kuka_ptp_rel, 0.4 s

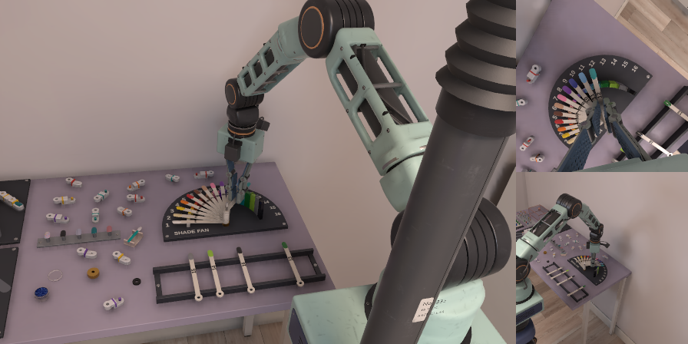R joints -9 59 4 79 -5 43 54, 602 122 853, 0 0 -100, -63 -78 0, 9. Torso joints 437. Base. Camera -345 382 1626, 77 -25 -58, -25 -96 9

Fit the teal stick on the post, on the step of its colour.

GRIP(23.7)
